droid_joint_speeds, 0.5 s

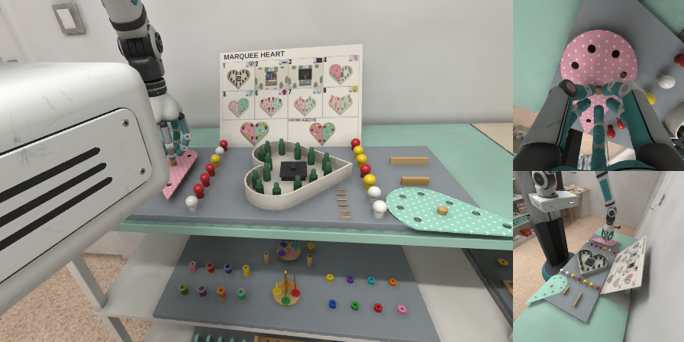R joints -31 48 104 0 28 127, 500 267 879, 0 0 -100, -9 -100 0, 26, tips 0 -21 147, 20 -7 147, 12 17 146, -12 17 146, -20 -7 147. Torso joints 799. Base. Camera 58 -228 1179, 75 42 -52, 45 -89 -8

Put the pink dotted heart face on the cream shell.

[0.00, 0.11, -0.05, 0.00, -0.06, 0.00, 0.83, 0.000, 0.000, 0.000, 0.000, 0.000, 0.000, 0.000, 0.000, 0.000, 0.000, 0.000, 0.000, 0.000, 0.000, 0.000, 0.000, 0.000, 0.000, 0.000]
